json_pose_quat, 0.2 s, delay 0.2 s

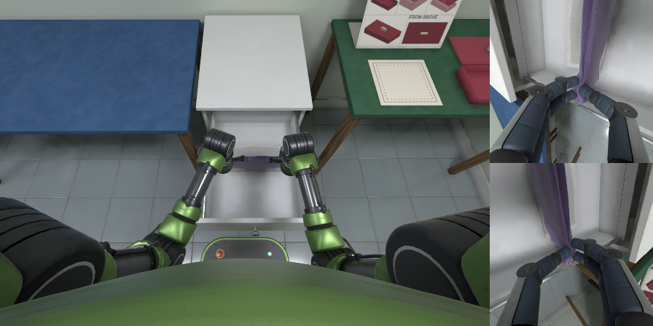R 481 -154 783, 56 0 -83, 83 -2 56, 0, tips 0 -9 144, 12 8 147, -12 7 147. L 489 75 782, 56 0 -83, -83 1 -56, 0, tips 0 20 143, 12 3 145, -12 3 145. Base. Head 0 66. Camera 92 0 1610, 40 0 -91, 0 -100 0
{"right": {"position": [0.481, -0.154, 0.783], "rotation": [0.206, 0.681, 0.671, 0.210], "gripper": 0.000, "thumb": [0.000, -0.009, 0.144], "index": [0.012, 0.008, 0.147], "middle": [-0.012, 0.007, 0.147]}, "left": {"position": [0.489, 0.075, 0.782], "rotation": [0.210, -0.672, 0.680, -0.207], "gripper": 0.000, "thumb": [0.000, 0.020, 0.143], "index": [0.012, 0.003, 0.145], "middle": [-0.012, 0.003, 0.145]}, "base": [0.000, 0.000, 0.000], "head": [0.001, 1.153]}

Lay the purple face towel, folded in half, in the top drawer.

{"right": {"position": [0.480, -0.155, 0.770], "rotation": [0.199, 0.683, 0.673, 0.203], "thumb": [0.000, 0.017, 0.128], "index": [0.012, -0.015, 0.134], "middle": [-0.012, -0.017, 0.134]}, "left": {"position": [0.488, 0.075, 0.770], "rotation": [0.203, -0.674, 0.682, -0.200], "thumb": [0.000, -0.002, 0.133], "index": [0.012, 0.021, 0.133], "middle": [-0.012, 0.021, 0.134]}, "head": [-0.001, 1.154]}
